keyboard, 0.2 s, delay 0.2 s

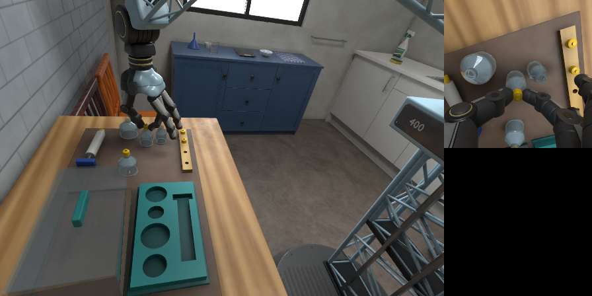R -182 394 623, 3 100 0, 99 -3 -13, 10, tips 0 -19 174, 30 95 176, 0 15 177, -30 95 176. Camera 486, 8 59 81, 99 -14 0

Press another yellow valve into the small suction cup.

> z9 thumb 0 -1 -1 middle 0 1 0
